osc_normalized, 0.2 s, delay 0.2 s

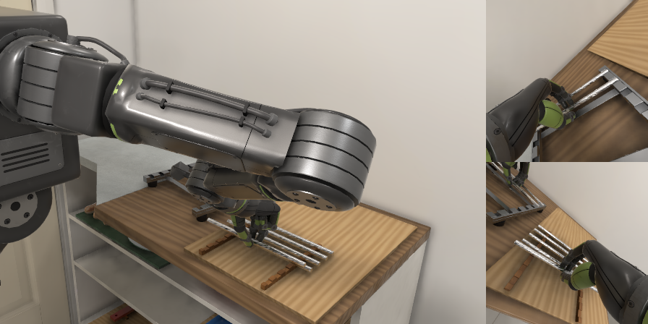R 385 -252 52, 17 0 -99, 99 0 17, 4, tips 14 37 124, 24 56 125, 6 57 125, -10 43 56, -22 42 51. L 597 27 37, 8 -2 -100, -98 18 -9, 13, tips 15 -33 125, 24 -61 126, 6 -61 125, -10 -40 66, -22 -39 59. Base. Camera -238 -731 524, 72 59 -37, 65 -76 4

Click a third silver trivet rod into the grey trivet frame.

[0.000, 0.000, 0.000, 0.000, 0.000, 0.000, 1.00, 0.001, -0.007, 0.007, 0.000, 0.000, 0.000, 0.000, 0.000, 0.000, 0.000, 0.000, 0.000, 0.000, 0.000, 0.000, 0.000, 0.000, 0.000, 0.000, 0.000, 0.000, 0.72, 0.000, 0.000, 0.000, 0.000, 0.000, 0.000, 0.000, 0.000, 0.000, 0.000, 0.000, 0.000, 0.000, 0.000, 0.000, 0.000, 0.000, 0.000]
